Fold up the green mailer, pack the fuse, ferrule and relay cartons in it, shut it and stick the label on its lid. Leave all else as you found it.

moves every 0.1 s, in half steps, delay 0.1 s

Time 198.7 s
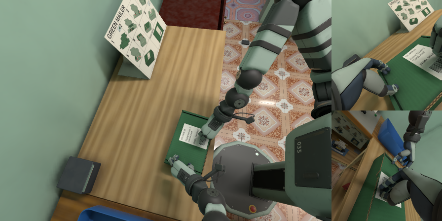C566 R530658290489599503434496425002t509526602i519541605m503541605r489542602e577566356 L505656265510593536590508456039t513486604i520434605m506434604r492466555e523614170

R498506504t502502501 Lm499500502
R482504512t501502501
R462504520502498499500t501503501i499501500 Lt498501500m498500501
R451506521 Lt498502500m498500501
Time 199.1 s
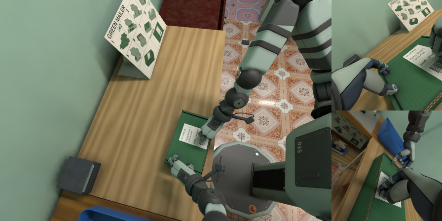C566 R527658292490599504435496424000t512530604i518540605m503541605r489542602e577566356 L505656265509593536590508457039t513486605i520434605m506434605r492466555e523614170

R452506513t500503500
R467508490t499503500
R485508468t499503501
R514508466 Lt499502500
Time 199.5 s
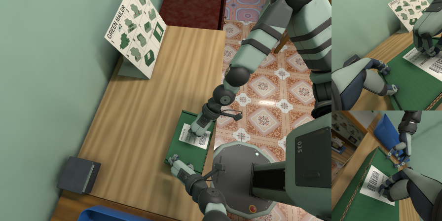C566 R520658290490599504435497424000t510530605i517542605m503541605r489542602e573566352 L505656265509593536590508457039t512486605i520434605m505435605r492466555e523614170

R536510471t503507500
R539510469t506511497i500496499m501498499
R524508466t508525488i499486494m501492496 Lm500498502
R496508472t510535478i498479489m501488493
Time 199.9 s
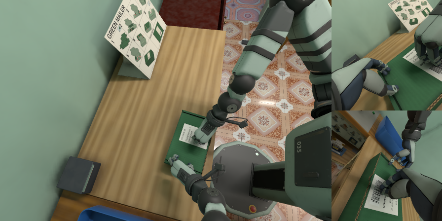C566 R525658284490599504435496424000t508535604i517540605m503543606r489542602e571564349 L505656265509593536590508456040t512487605i520434605m505435605r492466555e523614170

R470506485t510537474i498479487m501487492
R454504503t510535474i498480487
R448504515t509534475i498481488m500487493 Lm499498501
R446506519t508530479i498484490m500488493e488522507
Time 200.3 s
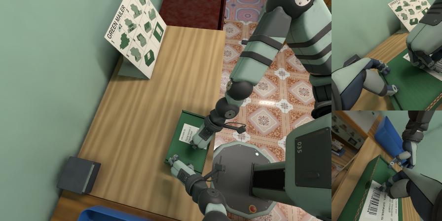C566 R519658282490599504435496424000t510541602i517535603m504542605r489542602e568566346 L505656265509593537590508457040t512487605i520434605m506435605r492466555e523614170

R446506522t507528481i498486491m500489494
R447506524t507527483i498486492 Lt500501499m499498501
R453506522t508529480i498485490 Lm499498501
R470506514t508530480
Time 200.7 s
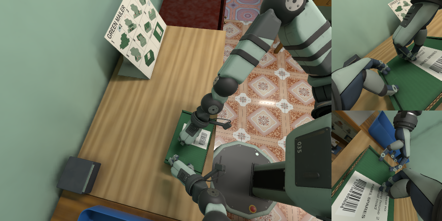C566 R507658287490599504435496424000t510540602i517535603m504542604r489542602e566569347 L505656265509593537590508457041t512487604i520434605m506434605r492466555e523614170

Rt506525484i498487492m500490495
Rt506521487i500490495m499492497 Lt500499501
R498508504t505514492i500495498m499495498
R498504504t505509495i502497499m501497499r500501500 L503506500t500502501i500498500m498496501
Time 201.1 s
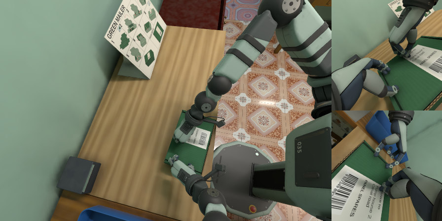C566 R506658287490599504435496424000t509541602i517536603m502541604r489542602e566569347 L505656265509593537590508457041t512488604i520434605m506434605r492466555e523614170

R501484504t503498499i503506502m500505502r499509501 L503484500t500506500i500494500m498492501
R506460508500502500500t501476503i501523505m500523504r499523502 L499458496496500498500t500511500i500491500m498487501
R515444522497508500500t500462503i501537504m499533502r499529500 L489434476491502502500t500512500i500490500m500488500
R527444540499518498500t501464502i502533503r501521499 L476428453484504502500t500510500i500491500m501492499e512426483
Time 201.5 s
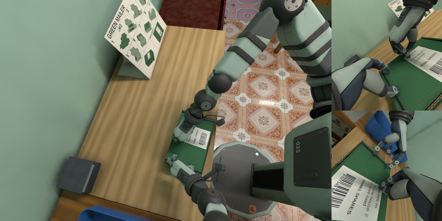C566 R506651290490599503433496426020t512523604i521553608m501560608r488562604e571565348 L504649263510594533589506456060t512497605i520425606m504422606r492466555e522608170

R536458561498526497500i499523499m501516498 L465432436478504505500m501497499e523414474
R538472577498532497500t500491499i498514497r501507499 L457438429477504506500e529422472
R537478585496534495500i498510497m502503499 L459448435477504503500e525440480
R538480587496534495500t500500501 L465458446480504503500e521450488
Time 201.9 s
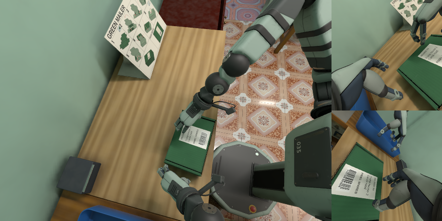C566 R514644305494600503418497443061t512502603i519575607m502576606r489575602e585561357 L495636248508598517588502452071t512503605i520420606m505419605r492466555e528591164

R540480586496534495500i499501499m501500500 L481474469
R539478584496536495500 L495490491496500501500m501500500
R539478584496536495500i499498500e571510535 L502498499
R537480583498534497500i499499499e569516532
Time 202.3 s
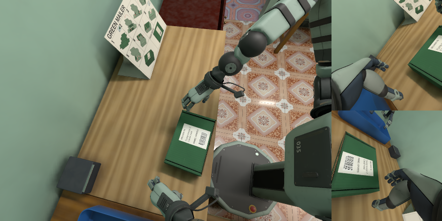C566 R521640321497600501407498463061t512502604i519577606m503576606r489576602e601562366 L492633244507599512587500451071t512503605i520420606m505419605r492466555e529587164

R536482574498530497500e560516524
R531484562499526496500e546512517
R517492535500516497500e525506509
R506498511
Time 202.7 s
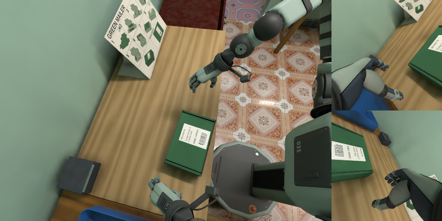C566 R528636336499600500401499484061t512502604i518576605m503576606r489576602e612565370 L492632244507599512587500451071t512503605i520420606m506419605r492466555e529587164

hold
L502500499
R502498499
hold
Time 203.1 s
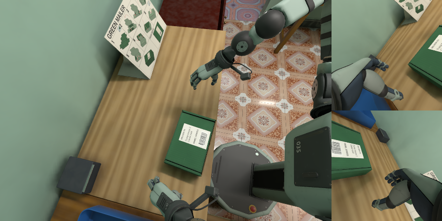C566 R528637336500600500401500485061t512502604i518576605m503576606r489576602e612565370 L492633244507599512587500451071t512503605i520420606m506419605r492466555e529588164

L502500499
hold
hold
L502500499
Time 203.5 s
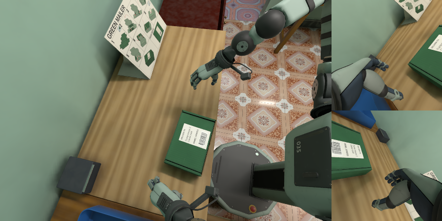C566 R528637336500600500401500484061t512502604i518576605m503576606r489576602e612565370 L492633244507599512587500451071t512503605i520420606m506419605r492466555e529588164

hold
hold
hold
hold
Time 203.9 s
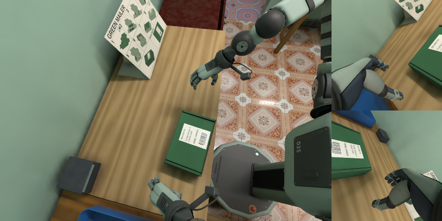C566 R528637336500600500401500484061t512502604i518576605m503576606r489576602e612565370 L492633244507599512587500451071t512503605i520420606m506419605r492466555e529588164

done
